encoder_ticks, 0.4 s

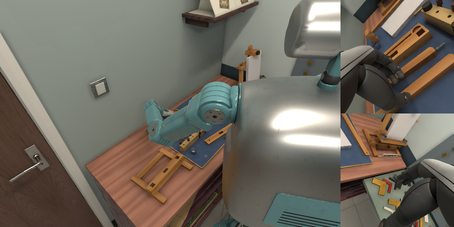R joints 22 2 -31 131 -8 -115 26, 397 -98 1094, 0 0 -100, 100 0 0, 96, tips 15 -12 123, 21 106 124, 4 106 125. L joints 12 39 10 59 70 -61 -65, 422 506 864, 0 0 -100, -89 46 0, 28, tips 15 -25 124, 24 -69 125, 6 -68 125. Torso joints 450. Base. Camera -433 241 1696, 74 22 -64, 24 -97 -6
2300,2068,1700,3536,1958,742,2349,96,15,-12,123,21,106,124,4,106,125,2182,2491,2158,2724,2841,1351,1312,28,15,-25,124,24,-69,125,6,-68,125,450,0,0,2048

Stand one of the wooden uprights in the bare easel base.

2300,2068,1700,3536,1958,742,2349,96,15,-12,123,21,106,124,4,106,125,2192,2480,2153,2693,2840,1366,1288,29,15,-24,124,24,-69,125,6,-69,125,450,0,0,2048
